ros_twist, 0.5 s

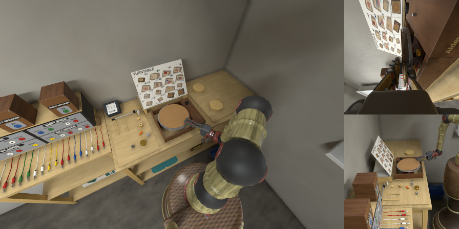R 464 -155 116, 85 53 -7, -6 -4 -100, 12. Base. Camera 42 157 900, 54 -24 -80, -41 -91 0

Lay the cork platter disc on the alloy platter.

twist: {linear: {x: -0.030, y: -0.018, z: 0.004}, angular: {x: -0.11, y: 0.17, z: 0.00}}
gripper: {position: 0.012}
cmd_vel: {linear: {x: 0.000, y: 0.000}, angular: {z: 0.000}}
